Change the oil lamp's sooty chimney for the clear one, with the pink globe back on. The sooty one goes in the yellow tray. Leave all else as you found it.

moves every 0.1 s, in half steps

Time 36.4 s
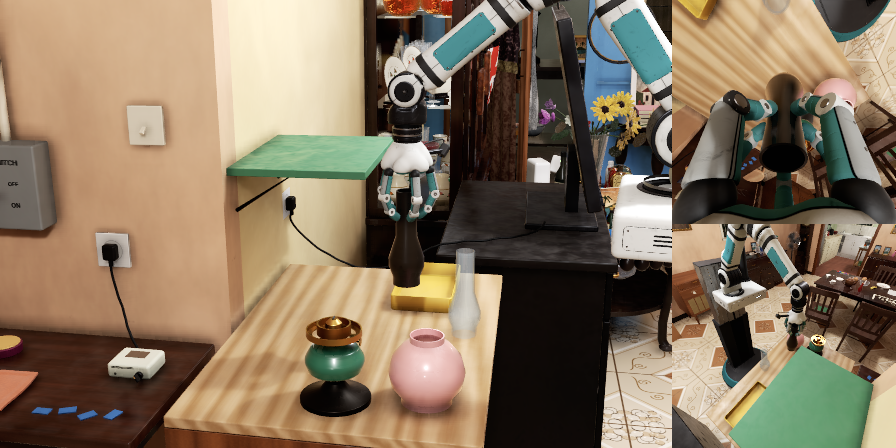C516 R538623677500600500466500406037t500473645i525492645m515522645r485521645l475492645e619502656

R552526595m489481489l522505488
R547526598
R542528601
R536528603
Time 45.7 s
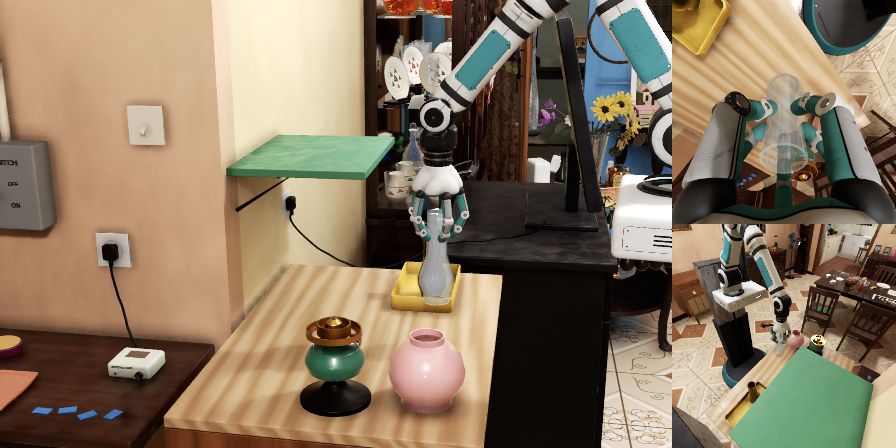C516 R551636684500600501466501406038t500474646i525492645m516522646r484521646l475492646e621501660

R431462428
R430464426
R430464426
R431464428
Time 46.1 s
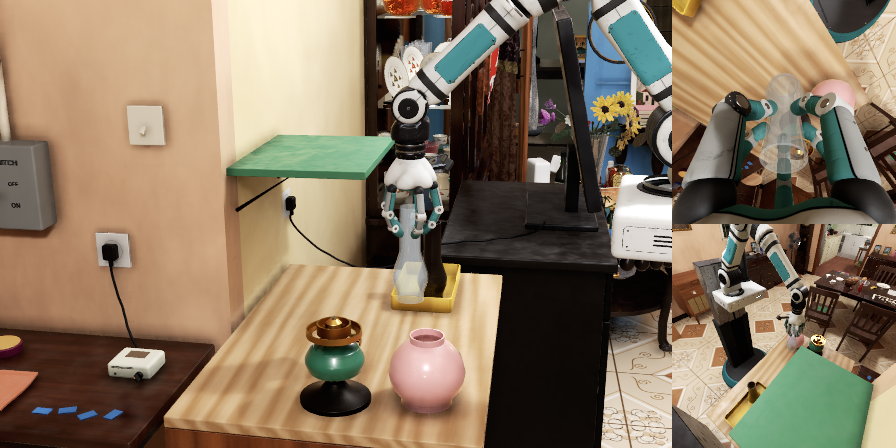C516 R536628667500600501466501406038t500474646i525492645m516522646r484521646l475492646e616503654

R431462428
R431462428
R431462428
R431464428
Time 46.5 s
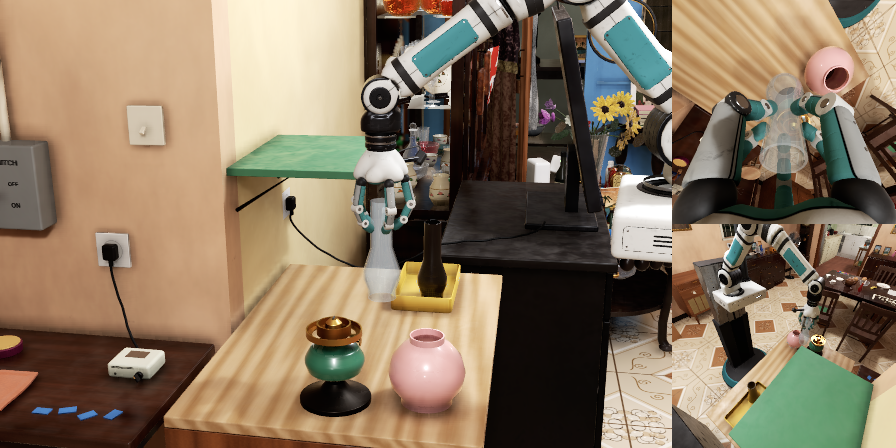C516 R521621651500600501466501406038t500474646i525492645m516522646r484521646l475492646e610506648

R431464428
R431462428
R431462428
R434468431
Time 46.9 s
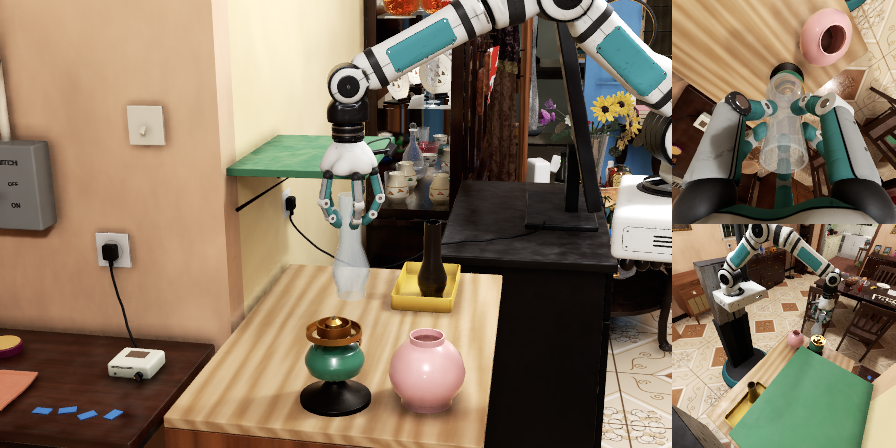C516 R505613635500600501466501406038t500474646i525492645m516522646r485521646l475492646e602513642

R448492446
R467518464
R486526483
R498520497
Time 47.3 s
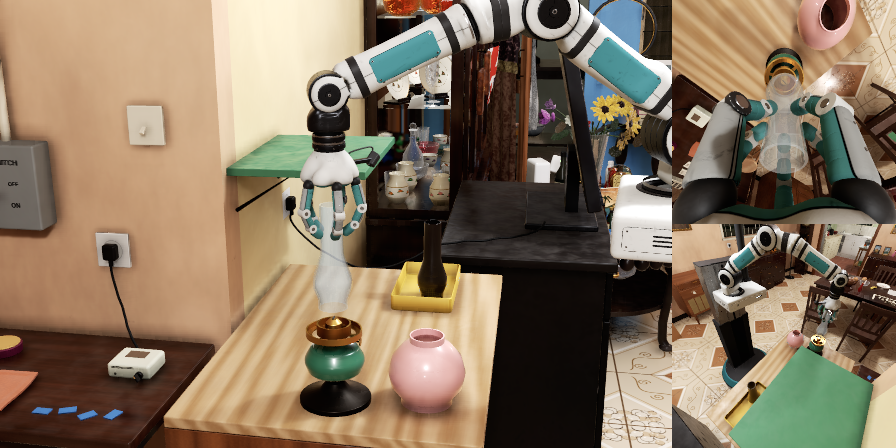C516 R498617628500600501466501406038t500474646i525492645m516522646r485521646l475492646e595521638

R504510502
R504504502
Rt500513494m490485492
hold
hold
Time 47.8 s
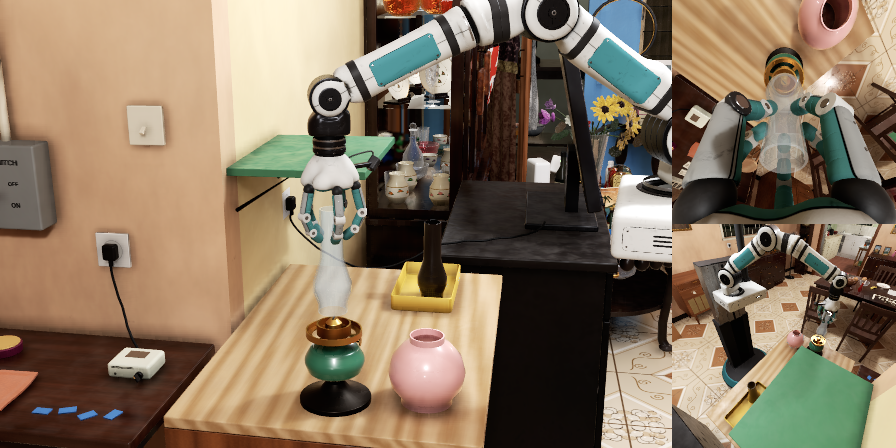C516 R498618628500600500466500406038t500474646i525492645m516522646r485521646l475492646e595521638

hold
hold
R504496502
hold
R504496502
R504496502
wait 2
R505508504
R505520504
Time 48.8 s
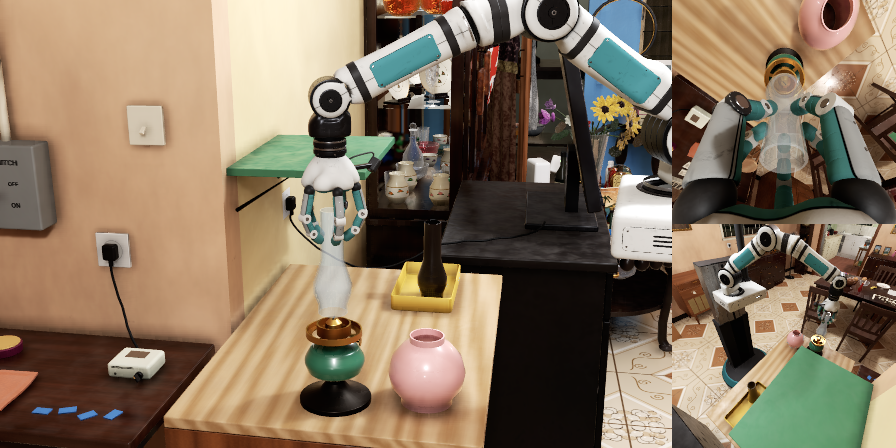C516 R499620629500600500466500406038t500474646i525492645m516522646r485521646l475492646e595521638

R505526504
R502524503
R504520502
R503516501
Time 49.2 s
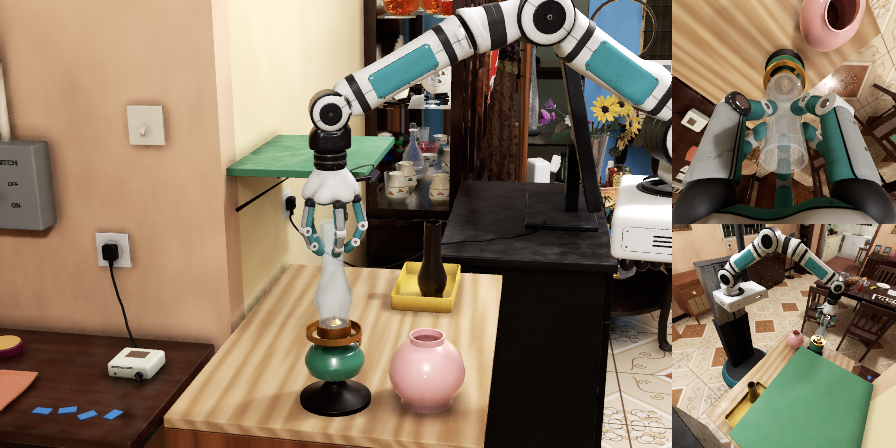C516 R499625629500600500466500406038t500474646i525492645m516522646r485521646l475492646e593523638

R503516501
R503514501
R504508502
hold
hold
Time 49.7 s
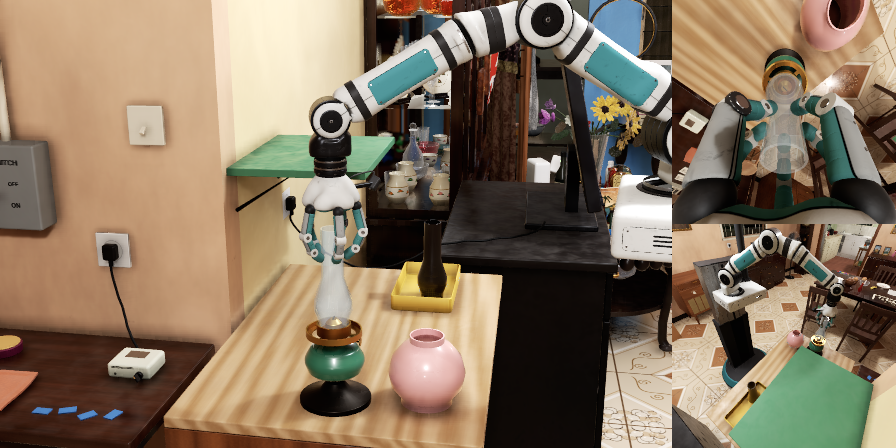C516 R499628629500600500466500406038t500474646i525492645m516522646r485521646l475492646e592524638

Rt500507497i492504496m495492496r506493496l508502496
R503498501t500501500i499500500m500499500r500499500l501500500
R503496501t500499500i501500500m500501500r500501500l499500500
hold
R504494502t500499500i501500500m500500499r500500499
R504488502t500499500m501500500r499500500l499499500
R503472501t500495500i505498500m503504500r497504500l495498500
